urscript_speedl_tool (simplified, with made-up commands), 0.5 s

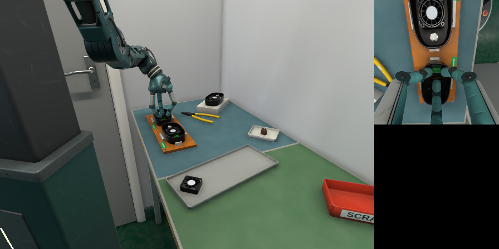R -115 350 847, 3 100 -8, -98 4 21, 22, tips 0 -19 152, 17 10 152, -16 9 152. Base. Camera 1210, -2 43 90, 100 4 0

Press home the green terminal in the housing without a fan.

speedl(in_tool([0.010, -0.006, -0.001, -0.07, -0.12, 0.01]), a=5)
rq_move(217)
set_thumb([0.000, 0.000, 0.000])
set_index([0.000, 0.000, 0.000])
set_middle([0.000, 0.000, 0.000])
set_base([0.000, 0.000, 0.000])
